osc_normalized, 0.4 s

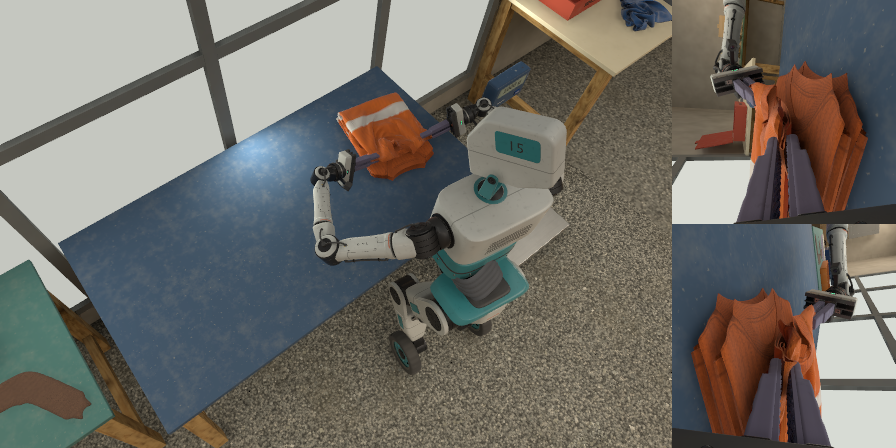R 515 -112 79, 8 96 -26, 29 23 93, 7. L 514 113 79, 9 -96 -26, -28 22 -93, 8. Base. Camera -452 848 1684, 42 -25 -87, -47 -88 3

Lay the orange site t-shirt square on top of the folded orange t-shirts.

[-0.016, 0.000, -0.039, 0.003, -0.083, 0.021, 0.93, -0.016, 0.004, -0.035, 0.015, -0.062, -0.022, 0.88, 0.000, 0.000, 0.000]
